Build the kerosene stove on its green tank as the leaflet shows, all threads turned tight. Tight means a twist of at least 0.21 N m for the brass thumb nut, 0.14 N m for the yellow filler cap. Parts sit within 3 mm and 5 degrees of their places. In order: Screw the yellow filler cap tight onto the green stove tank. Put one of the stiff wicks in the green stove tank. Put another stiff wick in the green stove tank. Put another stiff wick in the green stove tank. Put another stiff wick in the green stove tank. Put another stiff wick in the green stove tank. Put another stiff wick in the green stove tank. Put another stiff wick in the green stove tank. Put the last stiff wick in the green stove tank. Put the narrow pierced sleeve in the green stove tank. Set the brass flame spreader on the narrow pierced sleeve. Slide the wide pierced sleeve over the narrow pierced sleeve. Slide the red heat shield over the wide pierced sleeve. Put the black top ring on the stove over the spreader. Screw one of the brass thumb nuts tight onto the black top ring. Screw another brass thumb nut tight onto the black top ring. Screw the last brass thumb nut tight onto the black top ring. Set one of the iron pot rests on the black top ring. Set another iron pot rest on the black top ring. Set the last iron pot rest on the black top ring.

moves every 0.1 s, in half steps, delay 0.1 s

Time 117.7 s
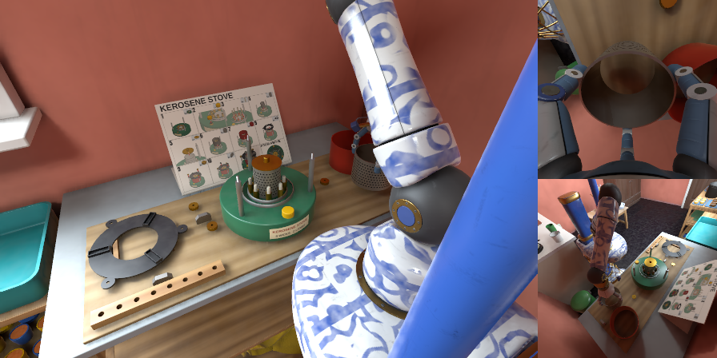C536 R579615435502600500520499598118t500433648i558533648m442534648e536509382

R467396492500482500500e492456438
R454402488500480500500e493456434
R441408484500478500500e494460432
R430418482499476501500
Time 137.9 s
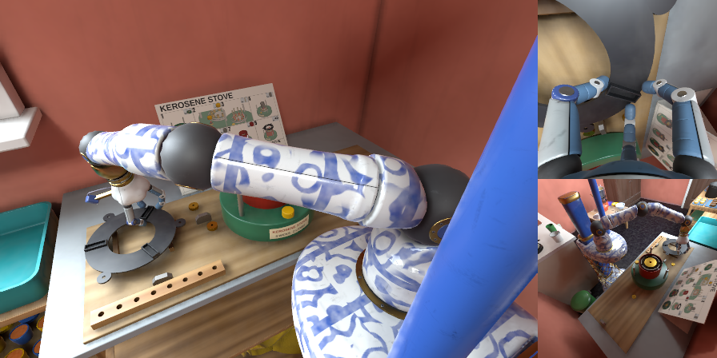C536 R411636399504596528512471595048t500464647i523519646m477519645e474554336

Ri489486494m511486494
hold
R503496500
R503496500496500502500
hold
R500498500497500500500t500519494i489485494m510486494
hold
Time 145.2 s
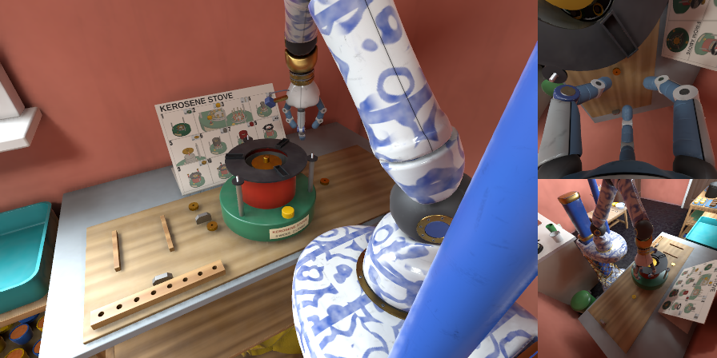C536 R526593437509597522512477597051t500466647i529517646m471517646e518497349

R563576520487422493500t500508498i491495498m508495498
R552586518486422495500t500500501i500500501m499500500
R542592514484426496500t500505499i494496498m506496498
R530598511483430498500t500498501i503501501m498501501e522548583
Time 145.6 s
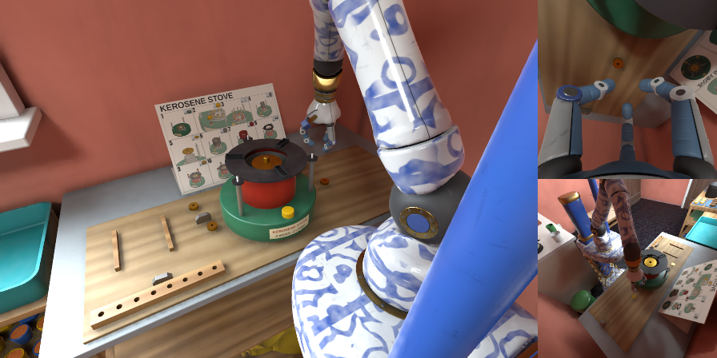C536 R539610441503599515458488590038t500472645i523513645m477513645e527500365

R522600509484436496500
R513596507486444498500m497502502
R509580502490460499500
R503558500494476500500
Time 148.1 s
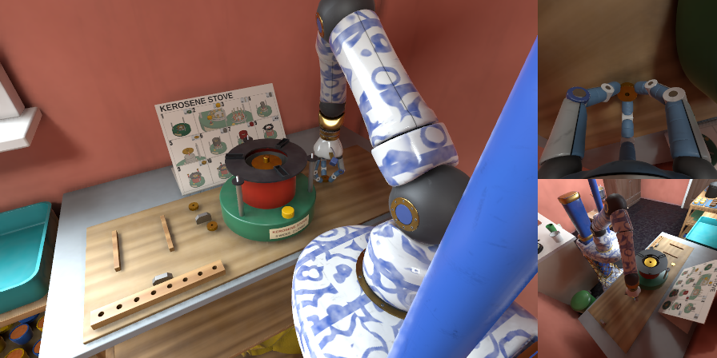C536 R544639442501600500412500547022t500481646i517510645m484510646e533516387

R491404481500414500500e524440444
R489410476500408500500e524446444
R485418470499406499500
R483424465499404499500
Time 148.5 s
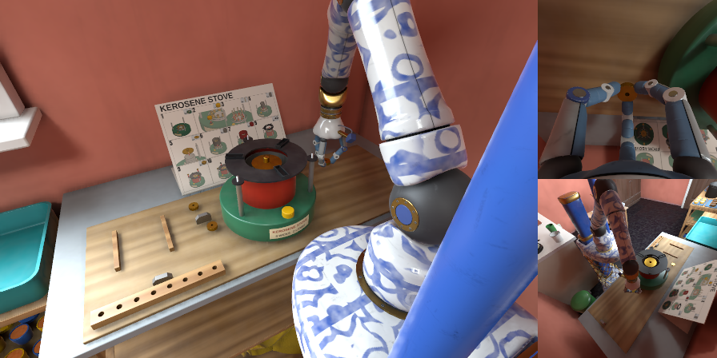C536 R542620439500600501400500491022t500481646i517510645m484510646e538503376

R480432460499404499500
R475436456499406501500i489493495m511492495
R472440450497406500500
R469440442499406499500
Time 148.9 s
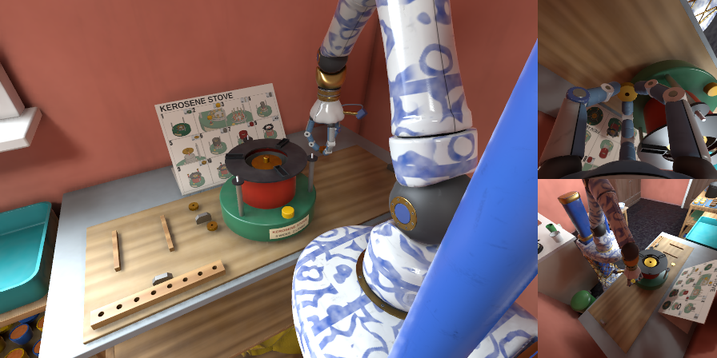C536 R537605431500600501429501430022t500481646i517510645m484509646e544494364

R465442435500408500500
R463446428499414501500
R468456438497434500500
R474468452499458499500
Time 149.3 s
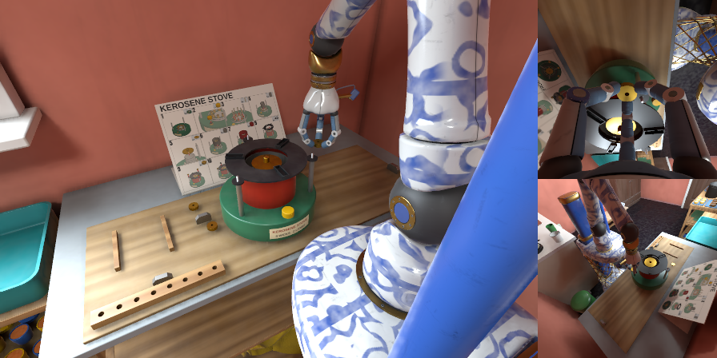C536 R530593418500600501486501401022t500480646i517510646m484509646e549488349

R486484474497480500500
hold
R499500501499500501500
R499500501
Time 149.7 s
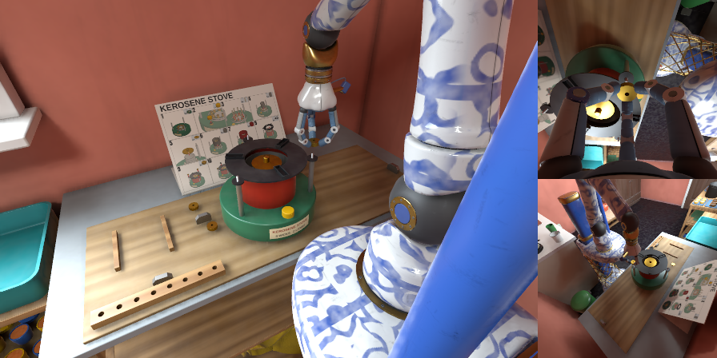C536 R527589411500600500507500400022t500480646i517510646m484509646e550486343

R500500500
R499510499
R497522500
R497530500
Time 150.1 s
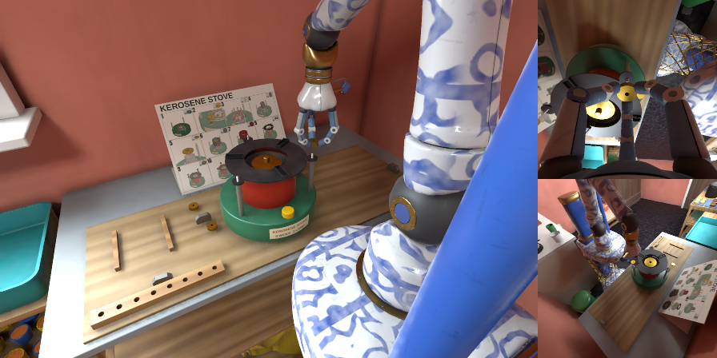C536 R527589411500600500506500400022t500480646i517510646m484509646e550486343

R499532501
R500530500
R500524500i490492494m511492494
R500514500
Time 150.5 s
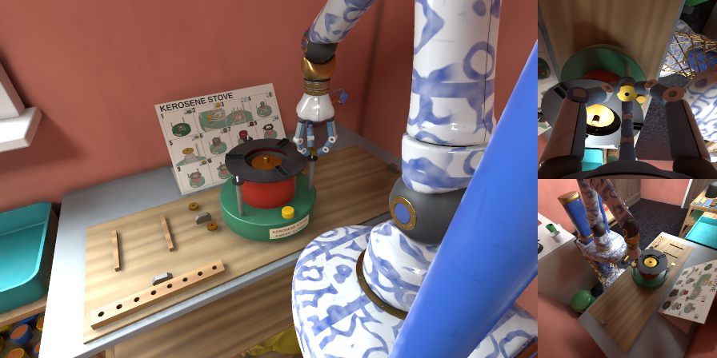C536 R526596411500600500506500400022t500480646i517510646m484509646e549487347

hold
hold
R499504501500546500500
R499504501500594500500
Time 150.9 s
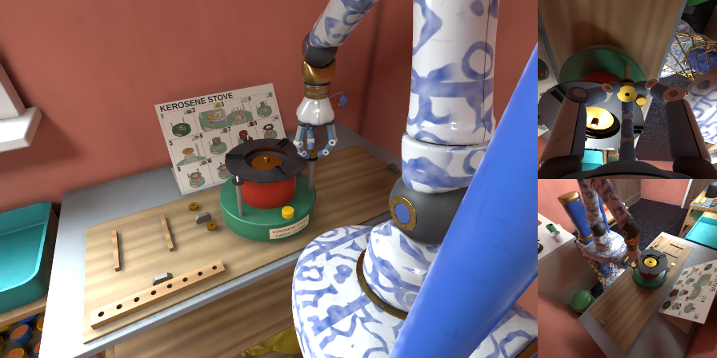C536 R526597411500600500506500400022t500481645i517509645m484509646e549487347

R499504501500618500500
R499504501500620500500i488494495m508491495
R499504501500620500500
R499504501500620500500
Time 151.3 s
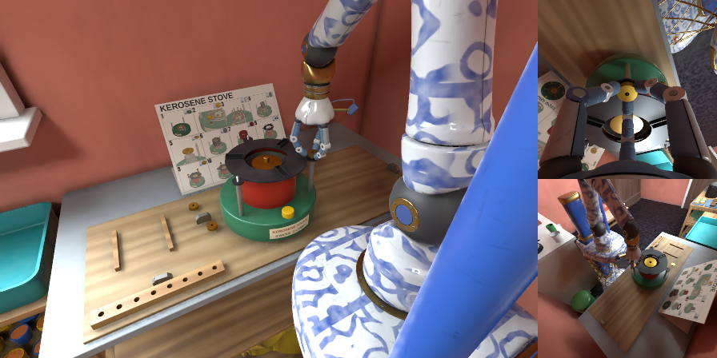C536 R526597411500600501437500422022t500480645i518508645m485510646e548488347

R500504500499620501500
R500504500499622501500
R499504501497620500500
R499504501499620499500e484502499
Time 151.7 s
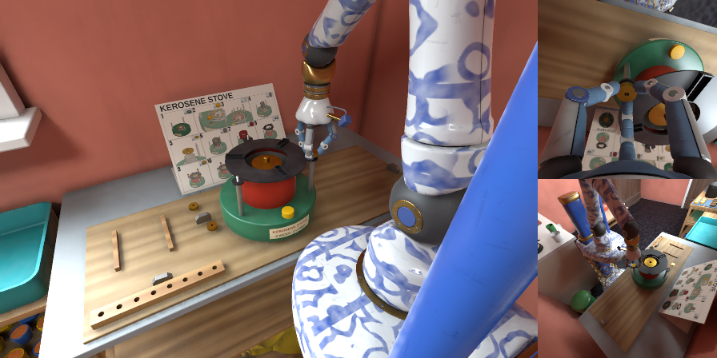C536 R526597411500600501400500496022t500480646i517508645m484508646e547488346

R500504500500620500500
R500502500500620500500
R500504500500620500500
R500504500500620500500
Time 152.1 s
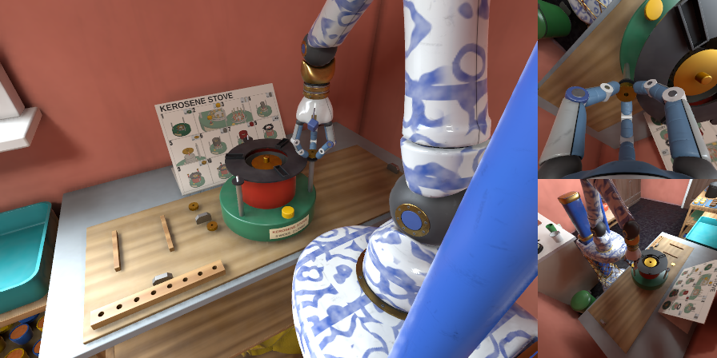C536 R526597411500600500431500572022t500480646i517509645m483508646e544488346

R500502500500622500500i491494495
R500502500500622500500
R500504500500622500500
R499504499501620501500
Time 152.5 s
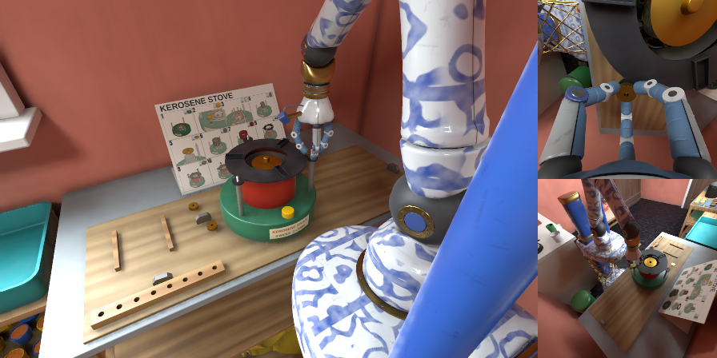C536 R527597412501600500509500600022t500480646i516509645m483508646e543488346

R499502499501620501500
R499502499500620500500e483502495
R499502499500622500500
R499502499500620500500
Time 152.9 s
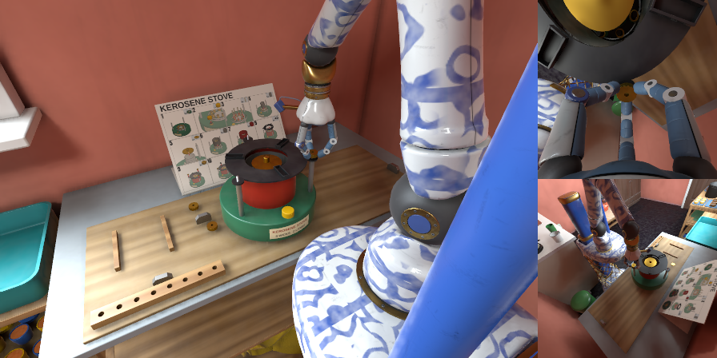C536 R527597411500600500581499559022t500480645i516509645m483508646e541488345

R499502499500620500500
R497502500500620500500
R497502500500622500500
R497504500500620500500t500507497i493494496m508493496
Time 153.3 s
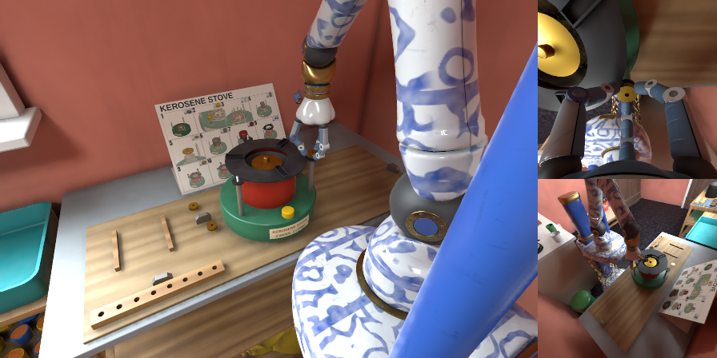C536 R527597411501600500597499478022t500481645i517509645m483509646e539488344

R497504500500620500500t500502499i497498499m503497499e474504495
R497502500500612500500t500499500i501500500m499500500
R499502501500572500500t500498500m498500500
R500502500500530500500t500498500i501501500m497500500
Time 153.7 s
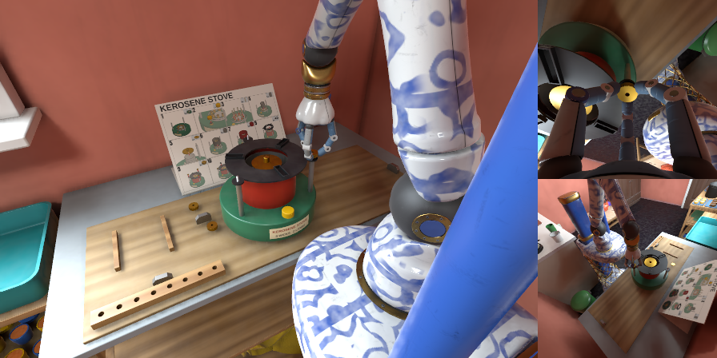C536 R527597411500600501549500413024t500480645i518510645m484510646e535489343

R500502500t500497500i501501500m498500500
Rt500495500i504503500m494503500
Rt500495501i505503501
R500498500500492500500t500496501
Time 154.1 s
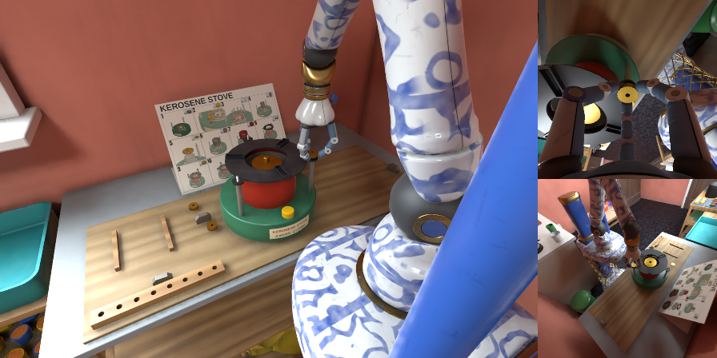C536 R527597411501600501537500407030t500476645i520511646m480511646e534489343

R500498500500454500500t500497501m498502501
R501500501500412500500i501501500
R503500500500388500500i501501500
R501500501500384500500
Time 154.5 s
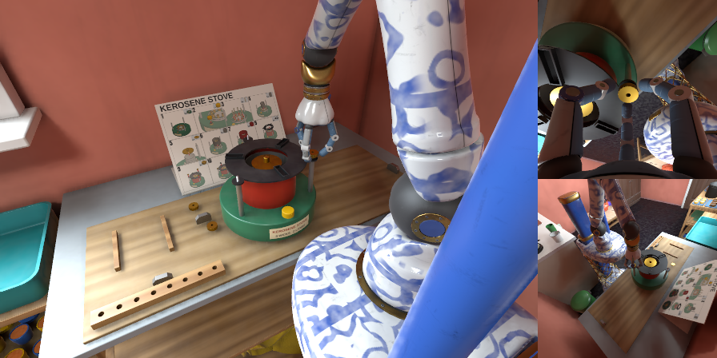C536 R527597411501600501564500423039t500472646i524513646m476514647e535489344

R500500500500382500500
R500500500500384500500
R500500500500384500500
R500500500500382500500
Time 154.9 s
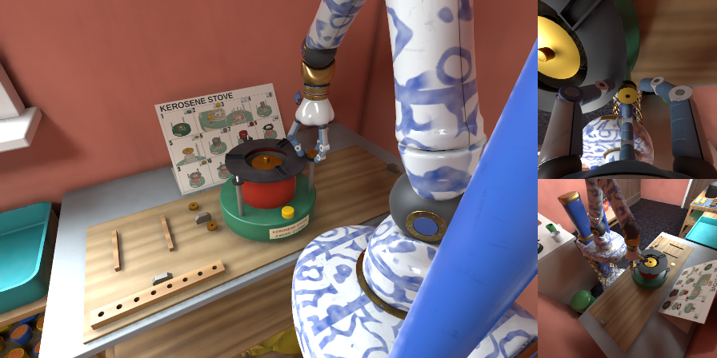C536 R527598411501600500600499496040t500472646i525514646m476514647e539488345

R499500501500382500500
R499500501500384500500
R500500500500384500500
R500500500500384500500
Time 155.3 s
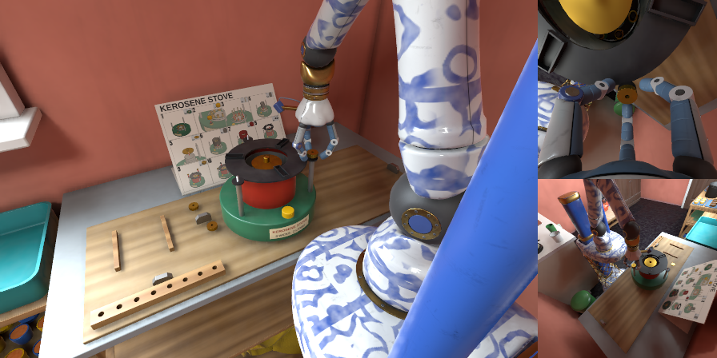C536 R526598411501600501569499572040t500472646i525514646m476514647e541488345

R500500500500382500500
R500500500500382500500
R500500500500382500500
R500500500500384500500
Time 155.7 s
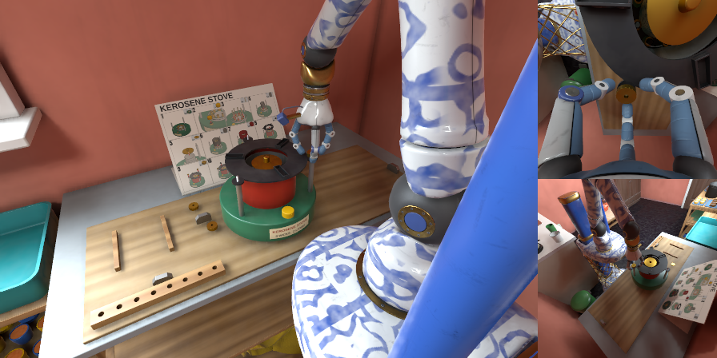C536 R526598411501600501492499600040t500472646i525514646m476514647e543488346

R500500500499384499500
R500500500499382499500
R500500500500382500500
R500500500500384500500
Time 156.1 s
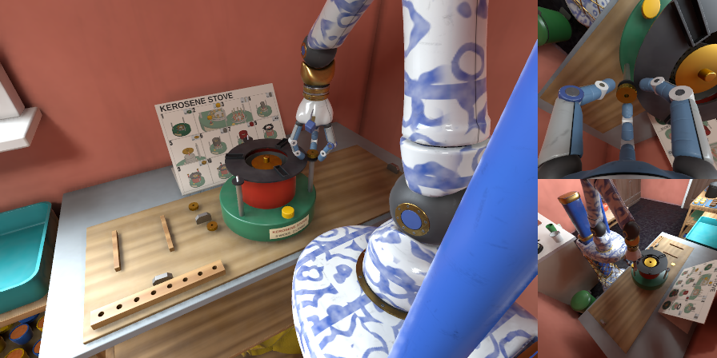C536 R526598411500600500421500561040t500472646i525514646m476514647e545488347

R500498500500384500500
R500498500500382500500
R500500500500382500500
R500500500500382500500
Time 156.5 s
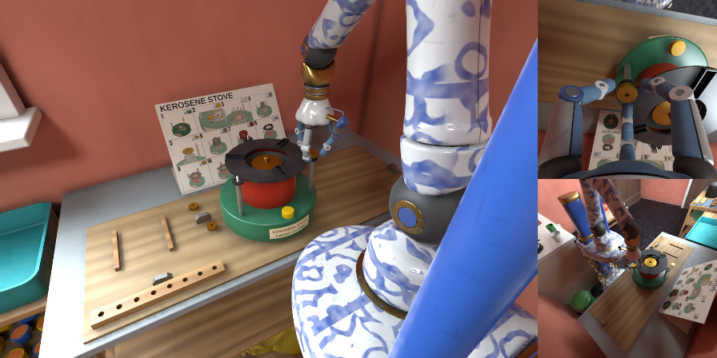C536 R526598411500600500402500482040t500472646i525514646m476514647e546488347

R500500500500384500500
R500500500500384500500t500502500i498499500m503498499
R500500500500382500500t500508500i493496500m508495499
R500500500500390500500t500511500i490494500m510494499
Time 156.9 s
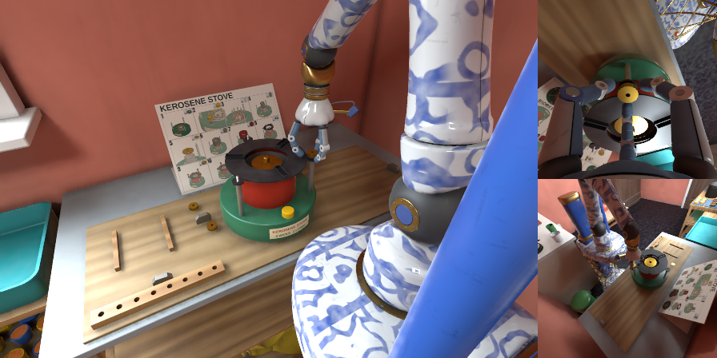C536 R526598411500600500448500415040t500472646i525514646m476514647e548488348

R500500500500430500500t500501499i498499499m503498499
Rt500503498i494496497m506497497
R500500500500496500500t500506496i490494494m510495495
Rt500507498i491494496m509496496
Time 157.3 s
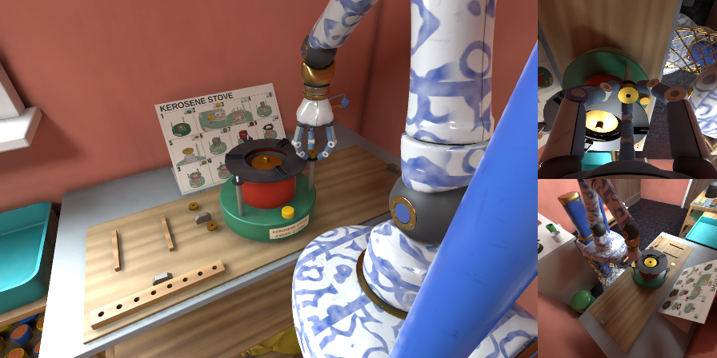C536 R526598411500600500498500400027t500478646i520512646m483510646e548488348

R500498500500508500500i491495496m508496496
R500498500500546500500t500504499i493496497m507497497
R500498500500590500500i492496497
R500498500500612500500t500504498i491497496m507495497
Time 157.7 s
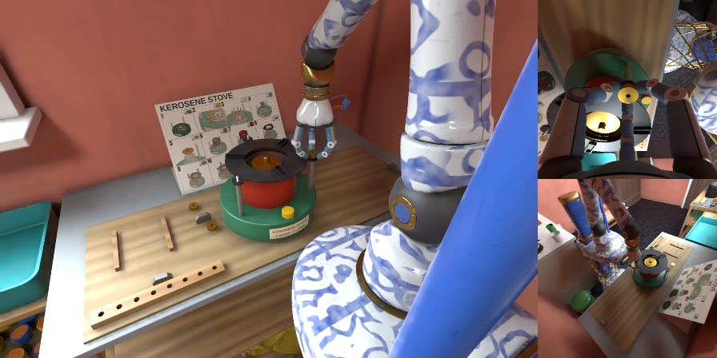C536 R526598411500600500485500401024t500480645i519510646m484509645e548488348

R500498500500616500500t500505497i489496495m508494496
R500498500500616500500t500507497i488496495m509494495
R500498500500618500500i487495495m510494495
R500498500500618500500
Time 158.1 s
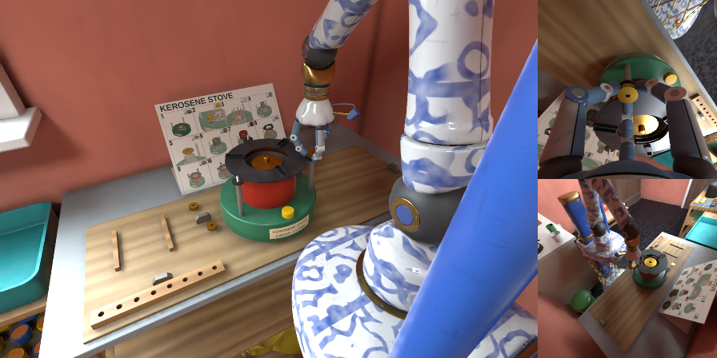C536 R526598411500600500418500443023t500480645i519510646m484509645e547488347

R500498500500618500500i488496495
R499498499500618500500
R499498499500618500500e486502495
R500498500500616500500
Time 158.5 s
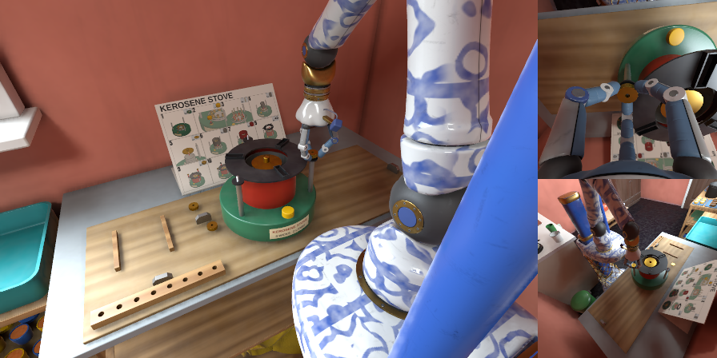C536 R526598411500600501403500524023t500480645i518509646m484508645e546488347

R497498500500616500500
R499498501500618500500
R499498501500618500500
R497498500500618500500
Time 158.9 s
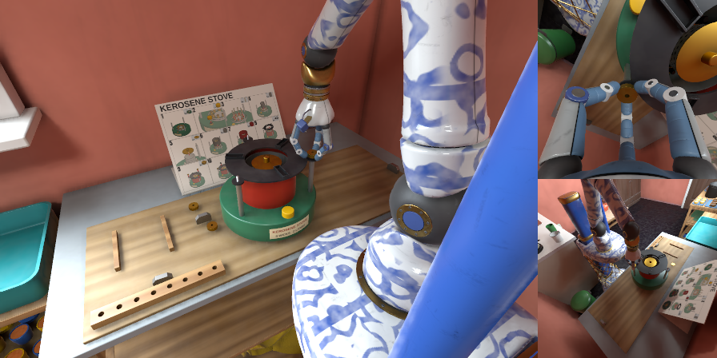C536 R527598411501600500452500588023t500480645i518509646m484508645e544488346

R497498500501616501500
R497498500501616501500
R500498500500616500500
R499498501500616500500m513494494
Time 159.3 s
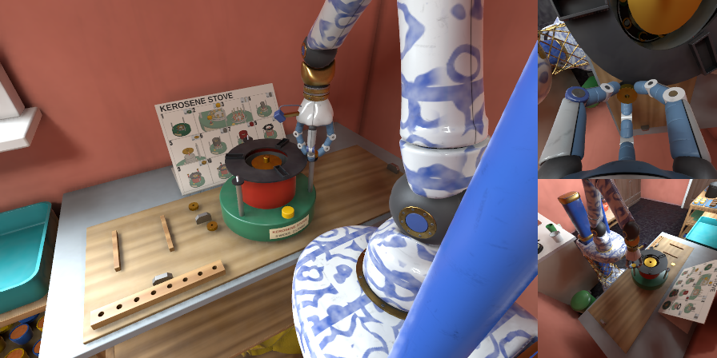C536 R527598411501600501534499594023t500480645i517510645m483509646e542488346

R499498501500618500500
R499498501501618501500
R499498501500618500500e484502494
R499498501500616500500
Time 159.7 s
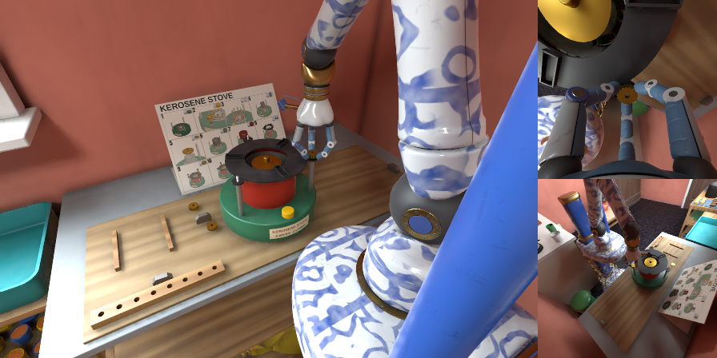C536 R527598411501600500593499537023t500481645i517510645m483509646e540488345

R499498501500618500500i490496495
R500498500501618499500
R500498500501616499500t500505498i492497497m510494495
R500498500500618500500t500502500i497499499m503498499
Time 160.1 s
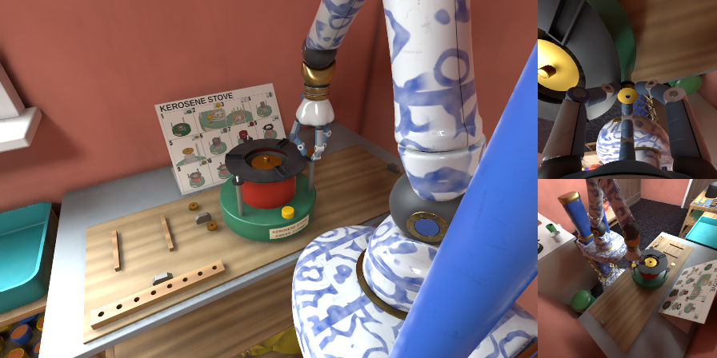C536 R527598411501600500590500456023t500481645i517510646m483509646e537489344

R500498500500610500500t500499500i499500500m499500500
R499498501500570500500t500499500i500501500m498501500
R500500500500528500500t500498500i501501500m498501500
R500500500t500497500i501501499m498501500
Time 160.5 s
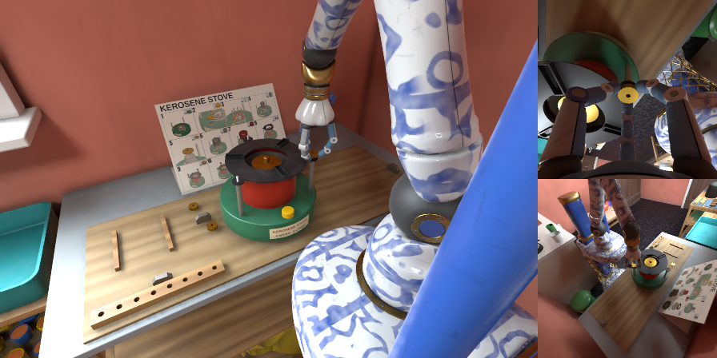C536 R527598412500600501539500408026t500480645i519511647m482511646e534489344

Rt500495500i504503499m495502500
Rt500494500i504503500m495503500
Rt500495501
Ri502501501
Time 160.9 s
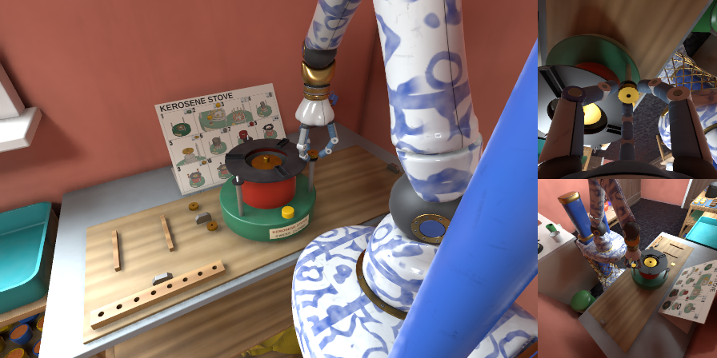C536 R526598412500600500537500407034t500475646i522513646m478513646e534489344

R500500500500474500500t500498501
R500500500500430500500m499500500
R501500499500398500500
R501498499500386500500
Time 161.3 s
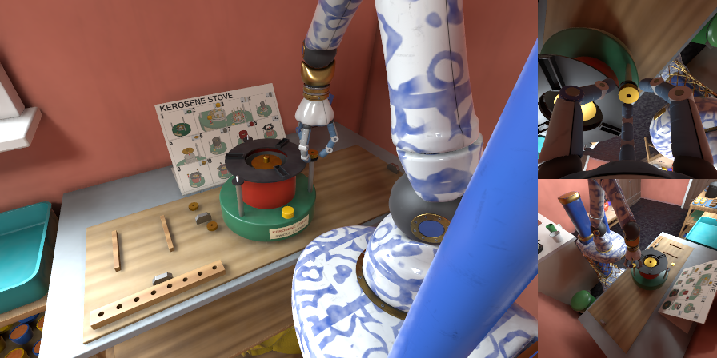C536 R526598411500600500557500418040t500472647i524514647m476514646e535489344

R500498500500384500500
R500500500500382500500
R500500500500382500500
R500500500500382500500
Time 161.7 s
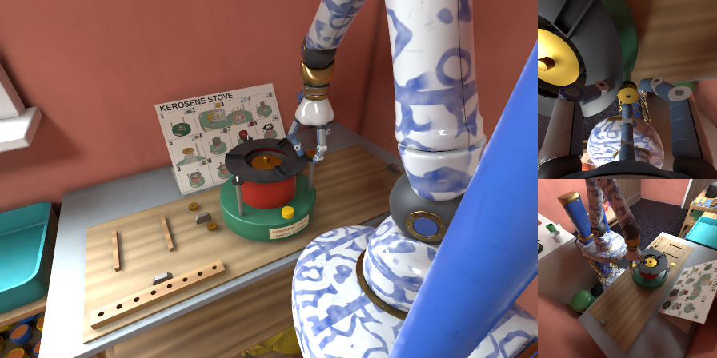C536 R526598411501600500599499486040t500472647i524514647m476514646e539489345

R501498501500384500500
R501500501500384500500
R500500500500384500500
R500500500499382501500
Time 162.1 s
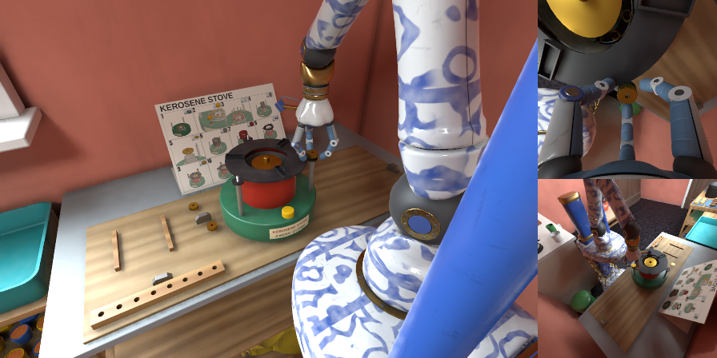C536 R526598411501600500576499565040t500472647i524514647m475514646e541488345

R500498500499382501500
R500500500500384500500
R500500500500382500500
R500500500500384500500
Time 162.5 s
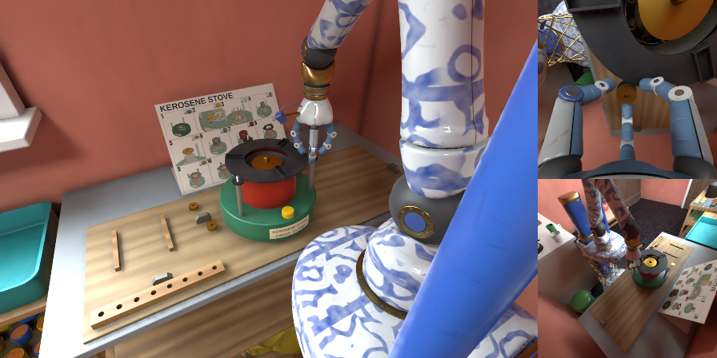C536 R526598411501600500503500600040t500472647i524514647m475514646e543488346

R500498500500384500500
R500500500500384500500
R500500500500382500500
R500500500500382500500
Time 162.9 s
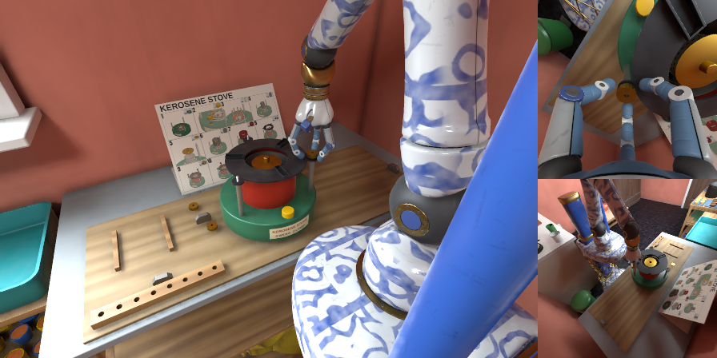C536 R526598411500600501427500569040t500472647i524514647m475514646e545488346

R500498500500384500500
R500500500500384500500
R500500500500382500500
R500500500500382500500
